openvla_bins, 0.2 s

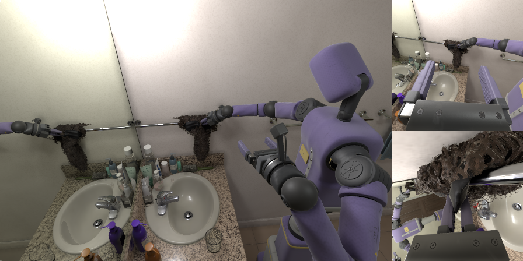R 44 -47 1244, -69 29 67, 65 64 40, 8. L 154 35 563, -24 -49 84, 97 -11 21, 68. Camera 1923, -5 -82 -57

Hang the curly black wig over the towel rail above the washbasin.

128 128 128 128 128 128 121 128 128 128 128 128 128 255
